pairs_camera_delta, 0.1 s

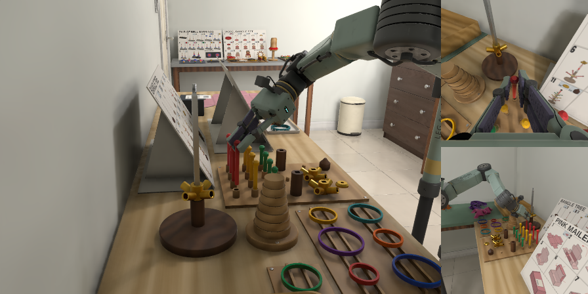R 45 -9 804, -65 72 -24, -60 -29 75, 14. Base. Camera 399, 0 -94 -34

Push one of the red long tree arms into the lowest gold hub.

position x=+1 y=-9 z=-20 rotation rx=+4.8 ry=-5.4 rz=-2.0 grip=-14
